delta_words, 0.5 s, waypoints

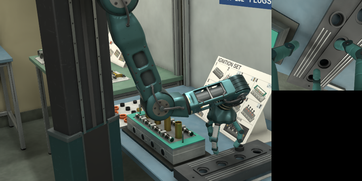R 264 629 1200, 0 100 1, 47 1 -88, 83, tips 0 -50 153, 43 25 153, -43 25 152. Base. Camera 715, -2 33 95, 100 6 0

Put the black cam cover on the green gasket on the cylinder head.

R right 12 down 14 near 15 tipnear 1 cw 1 open 1i500500500m500500500 B500500500
